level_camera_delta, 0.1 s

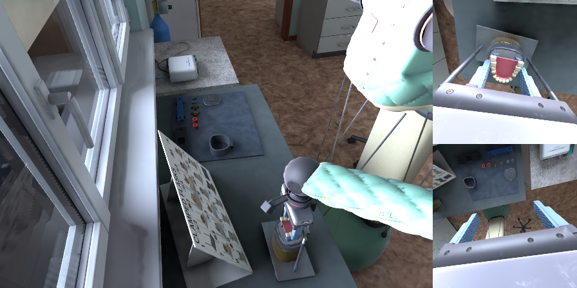R -36 272 1173, 0 100 0, -17 0 99, 110. L 173 737 438, 0 100 0, -13 0 99, 56. Camera 882, -3 69 72, 100 4 0

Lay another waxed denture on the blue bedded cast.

R500500500 L501503501500500500490
